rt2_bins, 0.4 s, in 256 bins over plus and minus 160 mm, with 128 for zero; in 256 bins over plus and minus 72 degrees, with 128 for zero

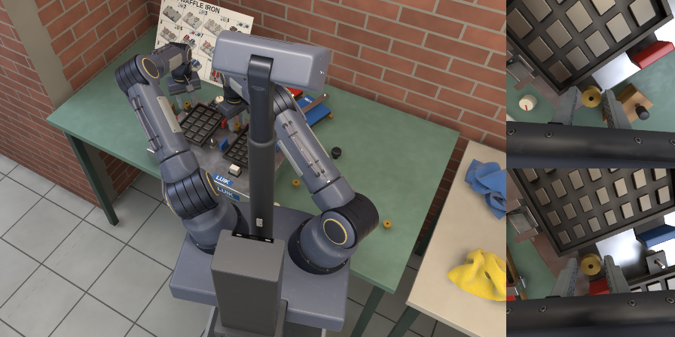R 495 196 942, 0 0 -100, -81 59 0, 36. L 560 397 942, 1 1 -100, -52 86 0, 36. Base. Camera -560 -105 2096, 60 14 -79, 21 -98 -1

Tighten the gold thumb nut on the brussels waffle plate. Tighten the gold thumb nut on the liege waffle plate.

0 128 128 128 128 128 190 172 128 128 128 128 128 189 172 128 128 128
